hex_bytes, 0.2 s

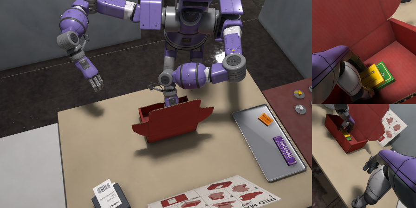R -306 916 683, 0 100 0, 65 0 -76, 75, tips 15 2 124, 21 91 125, 4 91 125, -13 93 122. L 53 1054 549, 1 100 -3, -28 3 96, 44, tips 15 -14 124, 21 -73 126, 4 -74 125, -12 -73 121. Base. Camera 1889, -2 86 52, 100 2 0

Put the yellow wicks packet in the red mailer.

8008008008008008003868008008008008008008008008008008008007F8801810800800800B10800800800800800800800800800800800800800800800
